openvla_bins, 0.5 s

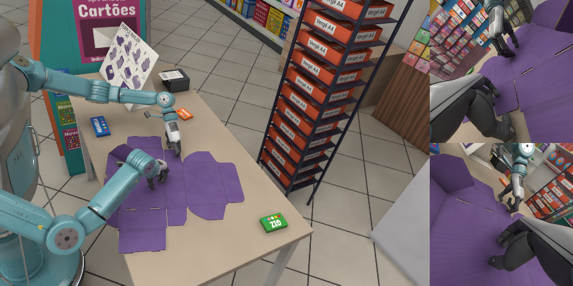R -215 147 1154, -13 76 64, 46 -53 72, 31, tips 15 23 125, 21 70 126, 4 69 125. L -177 41 1315, -8 81 58, -49 -54 68, 29, tips 16 -17 107, 16 -77 108, 6 -44 74. Base. Camera 897, 13 -76 -64

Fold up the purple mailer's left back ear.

128 128 128 128 128 128 55 129 123 129 128 127 128 128 128 128 128 129 128 128 128 128 77 128 128 128 128 128 128 128 128 128 128 128 128
